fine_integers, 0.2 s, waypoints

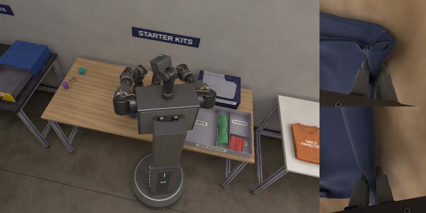R 459 21 34, -12 10 -99, 77 -62 -15, 11. L 571 153 32, -12 10 -99, 77 -62 -16, 12. Base. Camera -747 189 1681, 57 -11 -81, -12 -99 5
45854,2118,3433,-27050,-12953,982,1124,57080,15304,3151,-27015,-12937,1050,1169,0,0,0

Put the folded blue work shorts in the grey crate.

45559,2444,5918,-27230,-13029,982,638,56878,15828,5732,-27138,-13082,977,691,-6,0,-4
